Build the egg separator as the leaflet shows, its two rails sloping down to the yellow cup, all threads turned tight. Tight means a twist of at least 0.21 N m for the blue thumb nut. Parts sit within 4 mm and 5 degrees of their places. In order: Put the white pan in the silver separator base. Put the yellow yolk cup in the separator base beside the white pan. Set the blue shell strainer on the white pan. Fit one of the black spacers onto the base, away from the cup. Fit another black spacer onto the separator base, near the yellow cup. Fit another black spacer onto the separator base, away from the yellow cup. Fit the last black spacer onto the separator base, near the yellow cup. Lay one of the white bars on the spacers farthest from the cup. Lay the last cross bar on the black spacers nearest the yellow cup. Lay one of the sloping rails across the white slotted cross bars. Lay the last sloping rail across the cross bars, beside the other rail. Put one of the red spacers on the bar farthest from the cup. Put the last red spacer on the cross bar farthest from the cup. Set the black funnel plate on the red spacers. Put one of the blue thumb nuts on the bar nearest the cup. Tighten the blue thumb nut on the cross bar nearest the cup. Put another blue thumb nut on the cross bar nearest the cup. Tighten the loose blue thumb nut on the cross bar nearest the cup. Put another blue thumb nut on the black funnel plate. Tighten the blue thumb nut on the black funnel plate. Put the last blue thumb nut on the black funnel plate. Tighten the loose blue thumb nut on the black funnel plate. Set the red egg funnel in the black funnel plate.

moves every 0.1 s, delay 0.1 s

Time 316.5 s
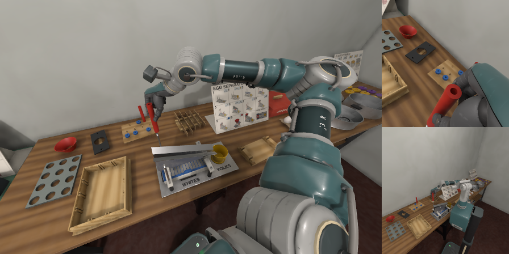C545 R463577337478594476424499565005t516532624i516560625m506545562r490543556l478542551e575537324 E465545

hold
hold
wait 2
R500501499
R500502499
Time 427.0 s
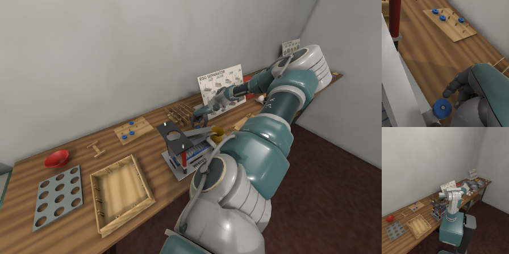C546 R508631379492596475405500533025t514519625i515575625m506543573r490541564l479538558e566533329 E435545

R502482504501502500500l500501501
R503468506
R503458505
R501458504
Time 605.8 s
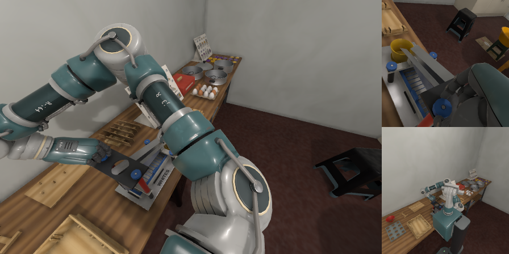C545 R421597309497597522598498520014t514529623i517571626m507545563r490543556l478542551e463523327 E435545

Rt501493501i499504500m500500506r500499504l500499503
R501499499500498500500i498502500m500500506r500498507l501498506
R501499498500492501500i498499500m499500506l500499504
R501499497501485501500i499497500m499499505r500500503l500500503
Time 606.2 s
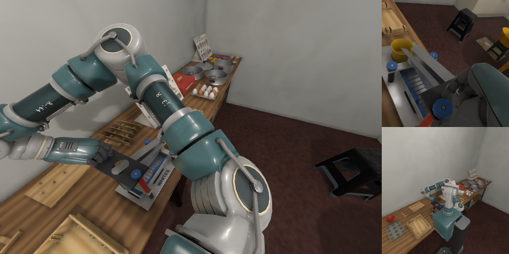C545 R421597310497597522598498522022t515522624i516574626m507545569r490541561l478540555e463523328 E435545

R501499497501481500500m500499504r500500502l500500502
R501499498500480500500m500500502r500500502e503488496
R501499499500481500500m500500501e505484495
R502499499500481500500r500500502l501500501
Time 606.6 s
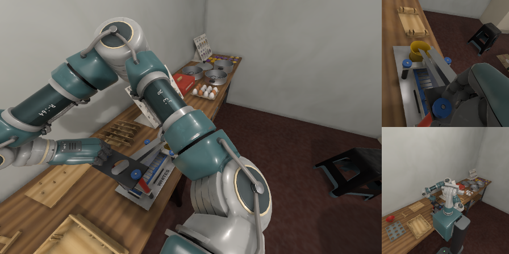C545 R421597309491597520589499546021t515522624i515572626m506544574r490541564l478540558e464521327 E435545

R502499498500481500500
R502499499500481500500r500499501
R502499499501481500500l500499501
R502500498501481500500
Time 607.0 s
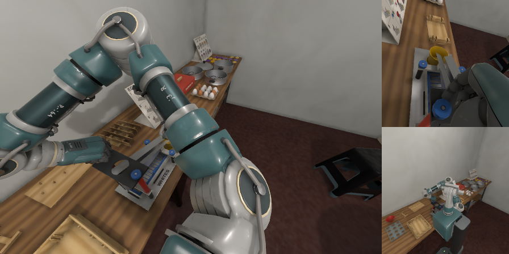C545 R421597309486597517573499568021t515522624i515572626m506543574r490540566l479540559e467518327 E435545

R501499498500481500500
R501499499500481500500e511496505
R502499499500481500500
R502500499500481500500
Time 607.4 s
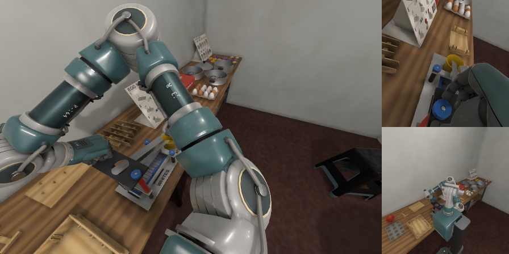C545 R421596309481597513552499585021t515522624i515572626m506543574r490540566l478539560e470516329 E435545

R502500499500481500500
R501500499501484500500
R501499499501490500500
R500499498
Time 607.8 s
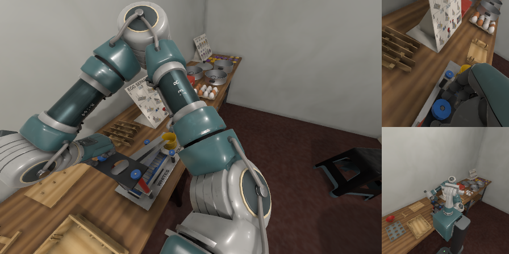C545 R421596309479597508530499595021t515522624i515572626m506543574r490540566l478539560e475516332 E435545

hold
hold
R501500499t500502500i500497500
Rt500507500i500491500
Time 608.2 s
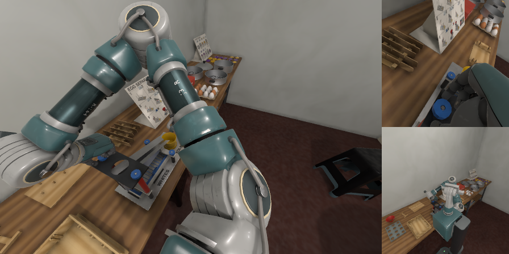C545 R421596309479597508529499596021t515522624i515572626m506543574r490540566l478539560e476516332 E435545

Rt500512500i500488500
R501500499t500506500i500497499
Rt501508497i502487495m500500499r500500499l501500499
Rt503523491i505473489m500500497r500500497l501500497
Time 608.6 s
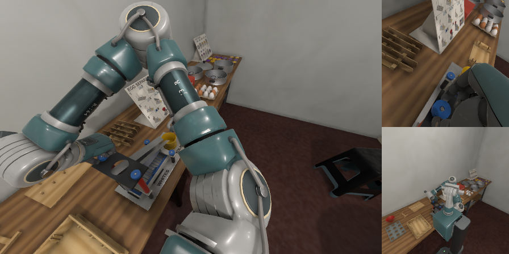C545 R421596309479597508529499596013t515528625i515568626m506544574r490540566l478539560e476516332 E435545

Rt503527489i505469487
Rt502529488i504468486m500500497r500500497l501500497
Rt502532486i504465483m500500497r500500497l501501497
Rt503535483i505462480m500500497
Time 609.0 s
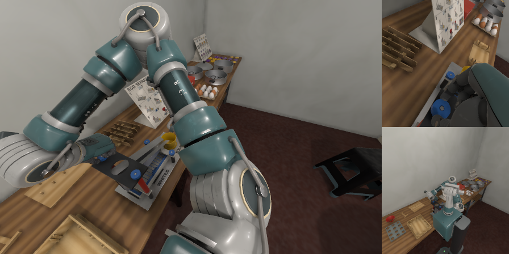C545 R422597309479597508529499596010t517529624i517566625m506544570r490540562l479539556e476516332 E435545

Rm500500497r500500497l500500498
R500499498500504500500m500500497l500500498
R500499497500512501500t502532486i506464483m500500497r500501497l500500498
R500499497500518500500t502524491i505472489m500500497r500501497l500501498
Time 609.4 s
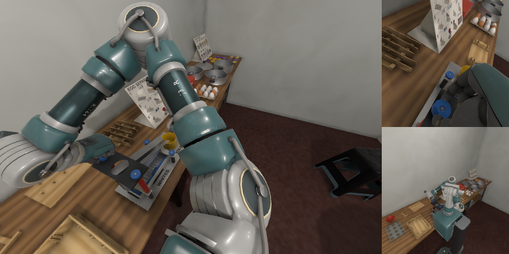C545 R421597309479597509533499594010t516530623i516566625m506544566r490540559l479540553e475516332 E435545

R500499497499520500500t502516495i503479493m500500497l500501498
R501499496499520500500t505518494i504478492m500501498r500501498e489500493
R502499496500520500500t507522492i505474490l500501499
R502499496500520500500t508526490i504470487m500501499r500502499
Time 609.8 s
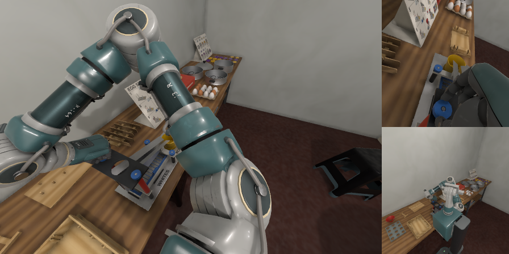C546 R421597309482597514557499582010t511530623i516566625m506544563r490541556l478541551e471517329 E435545

R501499496500520500500t509529488i504467485l500501500
R501499497500517500500t511532486i503463482
Rt512534484i502462480
Rt515534484
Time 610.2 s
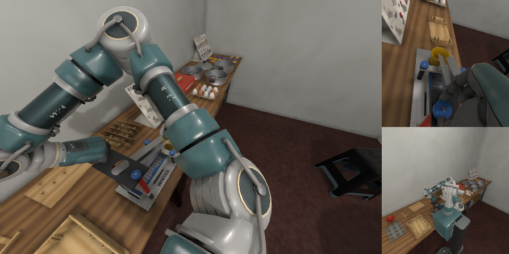C546 R421597309485597518575499566009t507531622i518565625m506545562r490543556l478542551e467517327 E435545

Rt517534484i505463481
hold
R501499498500500500500
Rt518534484
hold
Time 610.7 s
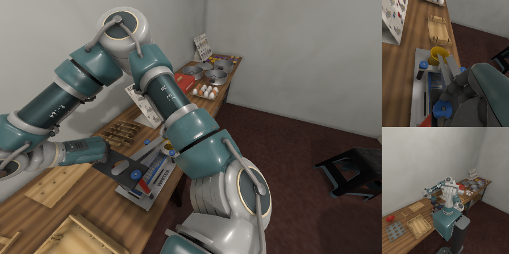C546 R421597309485597518575499566009t508531622i518565625m506545562r490543556l478542551e467518327 E435545

hold
R500500499500500500500t519535483
hold
hold
Rt520535482i505464481
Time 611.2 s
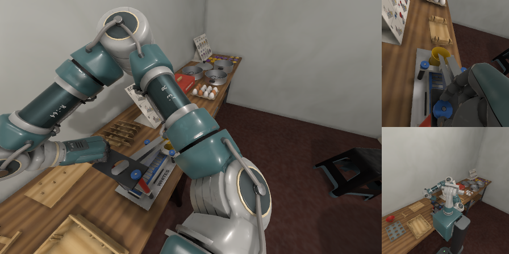C545 R421597309485597518574499567009t508531622i517565625m506545562r490543556l478542551e467518328 E435545

Rt519535484i505464482
Rt511517495i501482494
Rt499500500i501500500
Rt500499500i500501500
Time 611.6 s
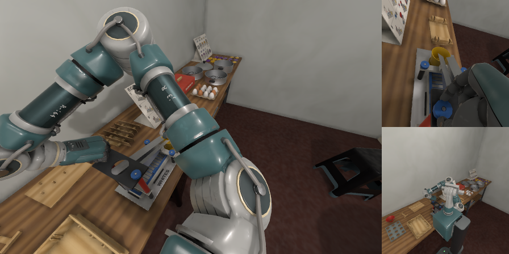C545 R421597310485597518574499567009t508531623i517565625m506545562r490543556l478542551e467518328 E435545

R501500498t501499500i500501500
Rt502498500i500501500
R501499498t501497500i500502500
Rt504489501i499509500m500499505r500498503l500499501
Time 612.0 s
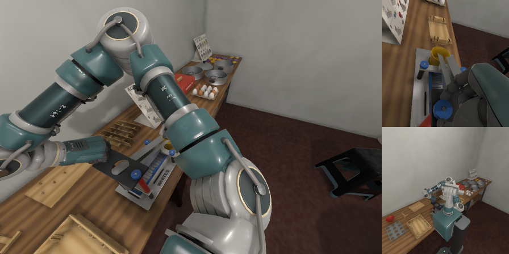C545 R421597310485597518575499566014t508528623i518568626m506545562r490543556l478542551e467518328 E435545

Rt505491501i498509499m500499506r500498506l501498505
Rt505494501i498504500m500500507r500499505l500498504
Rt503499501i498499500m500500506r500500503l501498504
Ri499498500m500500505r500500502l500499504
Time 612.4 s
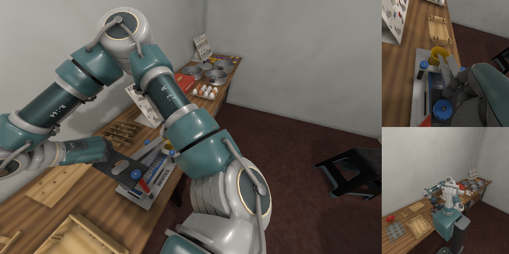C545 R421597309485597518575499566026t513519624i516576625m506544569r490541561l478540555e467518328 E435545

Rt501500500m500499504r500500502
R502498497t501500500m500500502r500500502l500501503
R503496496500501499500r500500502l501500502
R504486494500502499500r500500502
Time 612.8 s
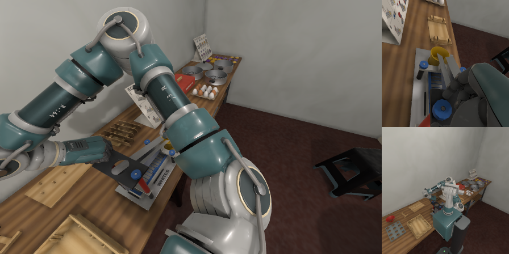C545 R421597309485597518575499566025t514519624i515575625m506543574r490541564l478539559e467518328 E435545

R505472492r500500502
R505461492e513476493
R505458494e515470488
R503467495e512477490
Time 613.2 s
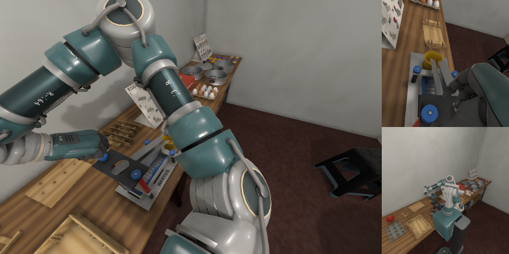C545 R423585307486597518576499565025t515519624i515575625m506544574r490541566l479539560e470512326 E435545

Re506490496
R500496499
R500500500500500500500
hold
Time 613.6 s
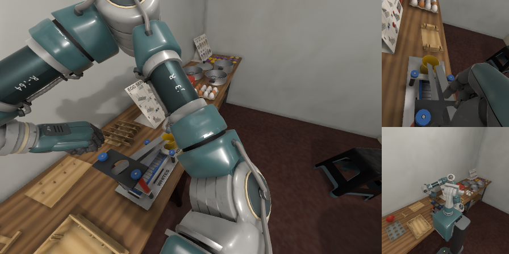C545 R423579307486597518576499565025t515519624i515575625m506544574r490541566l479539560e473506324 E435545

Ri500501500
Rt500492502i500510500m500501506r500500502
Rt500474500i501526497m498514527r499502518l501498506
Rt500458491i504543488m497550540r496526543l498508530
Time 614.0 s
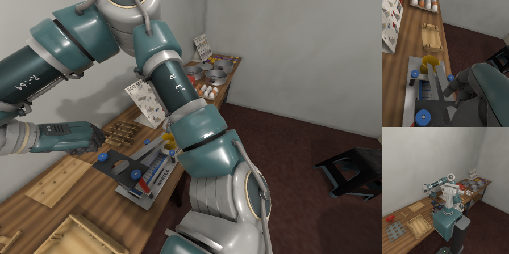C545 R423579307486597518576499565034t515513626i515581625m506544578r490540568l479539560e473506324 E435545

Rt499459485i506540485m498571529r496569542l493544544
R501500498t500470482m500565506r496580519l488580520
Rt500486489i502513491m501536494r501555497l492575491
Rt501495494m500518493l498541479
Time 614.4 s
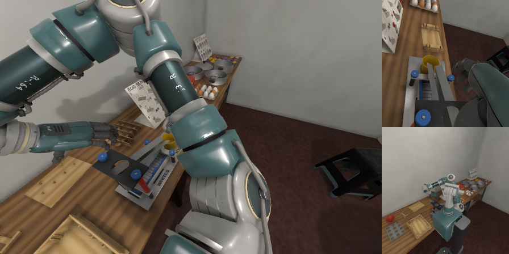C545 R423579307486597518576499565096t514466610i521626611m504619613r486613613l470600602e473506324 E435545

Rr502512494
R497500499500498500500t500503502i500495504m500499503r500502501l503497503
R486499503500492499500t500509507i500489509m500490508r500494507l503492509
R475499506500485497500t500511509i500488509m500488509r500489509l502492508
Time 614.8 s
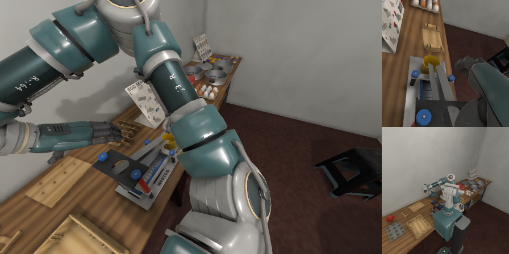C545 R422579307486597518575499567096t515466608i521627610m504627611r487626608l471620589e473506324 E435545

R469499508500481497500t500510508i500495504m500495504r500495504l501497503
R468500508500480497500i500496503m500496503r500497502l500498502
R469499509500480498500i500496502m500498501
R469499509500480498500t500494496i500498502m500498502
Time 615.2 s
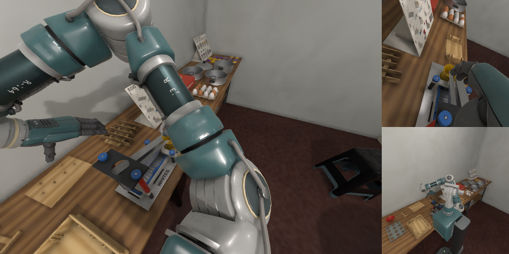C545 R410579310487598513555496583096t515477618i521618617m504618618r487618615l472615595e469509323 E435545

R469499509500480498500t500499499i500499501e494503497
R468499508500480497500t500506502i500498501m500498500
R468498508501480498500t501520507i500490503m500494501
R468499508500479498500t500501500i500501500m500501500
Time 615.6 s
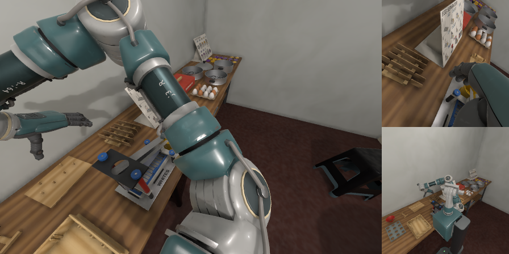C545 R397579314488599509530495595096t515480618i521614619m504615619r488617616l472614595e467510322 E435545

R468499509500479498500t500494498m500502500
R468499509500480498500
R468499508500480498500
R468499508500480498500
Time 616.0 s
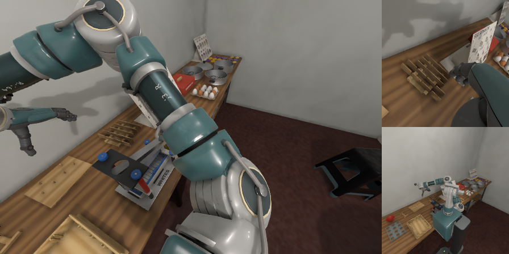C545 R384579318489599505502495600096t515478618i521616619m504616620r488617616l472614595e464513322 E435545

R468499508500480498500
R468499508500480498500
R468499508500480498500
R468499508501480498500
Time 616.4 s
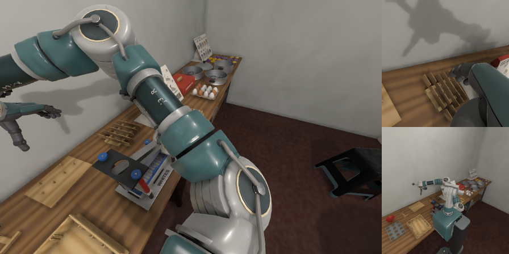C545 R371579322493600502474496596096t515478617i521616619m504616619r488617616l472614595e461517321 E435545

R468499508501480498500
R468499507500480498500
R468499507499480498500
R468499508500480498500
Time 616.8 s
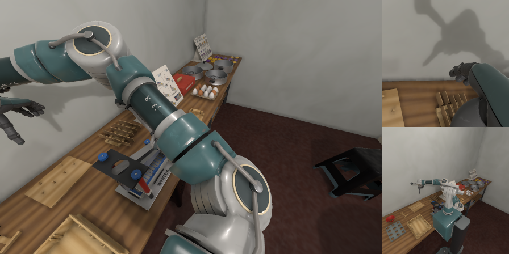C545 R358579325496600501448498586096t515478617i521616619m504616619r488617616l472614595e456522320 E435545

R468499508500480498500
R471499506500482498500
R482499503500488499500
R493499500
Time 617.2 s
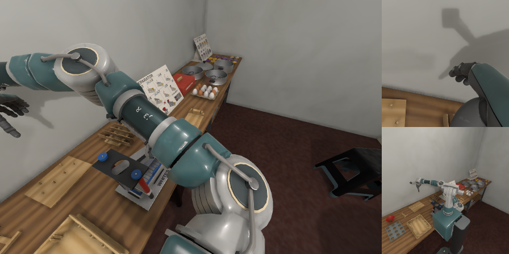C545 R346579329501600500428501569096t515478617i521616618m504616619r488617616l472614595e449529315 E435545

hold
hold
hold
hold
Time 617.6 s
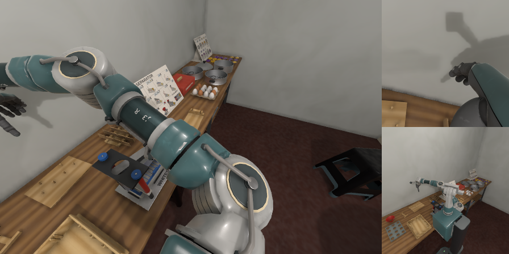C545 R345579329500600500427500568096t515478617i521616618m504616619r488617616l472614595e448531315 E435545

hold
R501500497
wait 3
B500504502
B500513508
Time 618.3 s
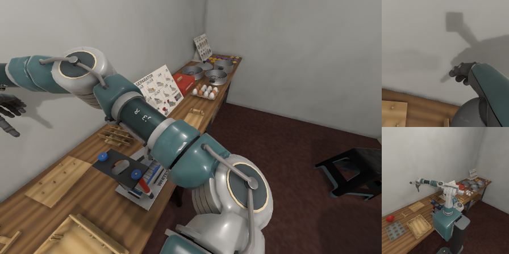C545 R345579329500600500427500568096t515478617i521616618m504616619r488617616l472614595e448531315 E435545

B500526516
B500539525
B500550532
B500559537
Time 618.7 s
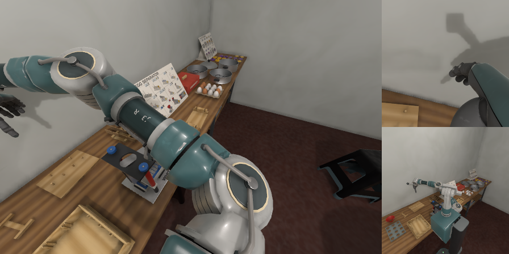C546 R344579328500600499427500568096t515478617i521616618m504616619r488617616l472614595e446531312 E435545

R502499499 B499564539
B499566540
B499564540
B499560538
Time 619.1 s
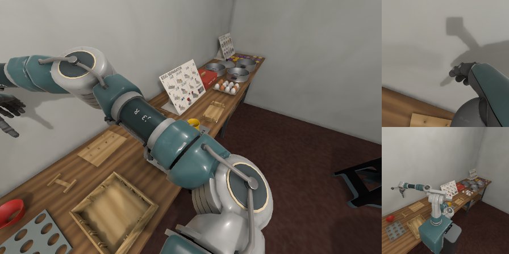C545 R345579328500600500427500568096t515478617i521616618m504616619r488617616l472614595e448531314 E435545

B499553534
B499545528
B500533521
B500520513
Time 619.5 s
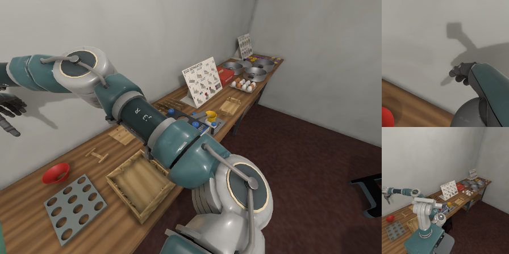C545 R345579329500600500427500568096t515478617i521616618m504616619r488617616l472614595e449531316 E435545

hold
hold
hold
hold
